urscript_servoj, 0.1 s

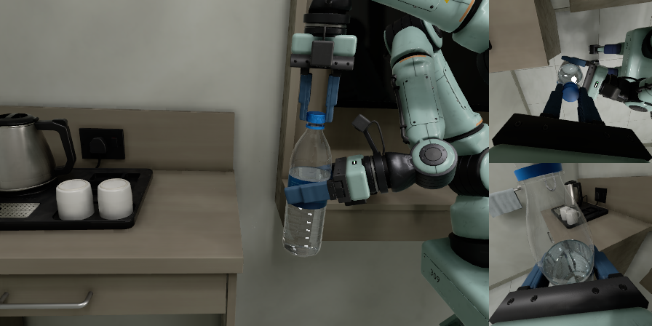R joints -12 20 35 137 66 -87 136, 350 -75 948, 89 -33 -33, -34 -94 0, 69. L joints -76 51 -83 49 32 107 87, 331 -67 1085, -1 -1 -100, -96 29 1, 31. Torso joints 229. Camera 494 509 1199, -8 -94 -33, -100 7 4
servoj([-0.2096, 0.3440, 0.6120, 2.3961, 1.1457, -1.5174, 2.3713]) # right
rq_move(67) # right
servoj([-1.3208, 0.8917, -1.4463, 0.8523, 0.5652, 1.8705, 1.5188]) # left
rq_move(172) # left
set_torso([0.229])

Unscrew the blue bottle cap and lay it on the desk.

servoj([-0.2109, 0.3439, 0.6134, 2.3988, 1.1451, -1.5217, 2.3761]) # right
rq_move(76) # right
servoj([-1.3287, 0.9504, -1.5857, 0.8546, 0.6767, 1.9045, 2.1098]) # left
rq_move(199) # left
